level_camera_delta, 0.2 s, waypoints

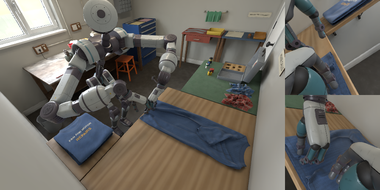R -64 701 685, 0 100 0, 99 0 -12, 40, tips 21 28 153, 30 88 155, 6 88 155. L 30 767 782, -1 100 0, 60 1 80, 13, tips 21 -41 153, 30 -74 154, 6 -74 154. Base. Camera 797, -5 63 77, 100 8 0

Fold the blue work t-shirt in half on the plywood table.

R501499500t500500500i500500500m500500500 L498483497499500501506t500502500i500497500m500498500 B500500500
